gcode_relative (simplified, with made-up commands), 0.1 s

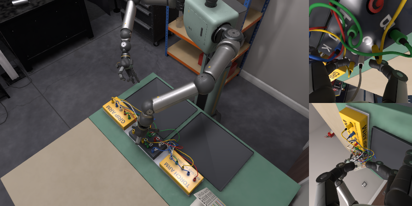R 614 -36 144, 38 78 -50, -69 -12 -71, 23, tips 0 -21 129, 23 102 129, 0 19 131, -23 101 130. L 707 319 66, 16 -21 -96, 61 79 -7, 43, tips 0 28 129, 23 -102 130, 0 -33 129, -23 -101 130. Base. Camera 914 938 1271, -27 -52 -81, -88 48 -1

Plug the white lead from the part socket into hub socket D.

T2 G91 G1 X-0.5 Y-0.4 Z-0.1 A0.0 B0.0 C0.0 S41.0
T2 M100 (middle) 0.0 1.4 0.6
